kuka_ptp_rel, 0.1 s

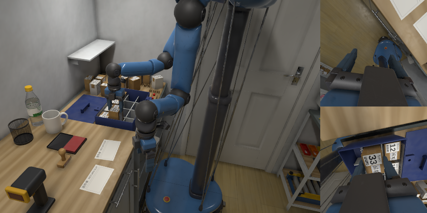R joints -48 25 73 0 -98 -42, 419 160 967, 0 0 -100, 100 0 0, 54. L joints 75 -6 119 0 -113 -40, 160 510 1000, 0 0 -100, 56 -83 0, 94. Torso joints 833. Base. Camera 11 1117 1639, 14 -83 -53, -98 -21 6

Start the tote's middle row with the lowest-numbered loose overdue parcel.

R: PTP_REL {A1 0.01, A2 0.16, A3 -2.13, A4 0.00, A5 1.98, A6 -0.01}
R: GRIP(51.1)
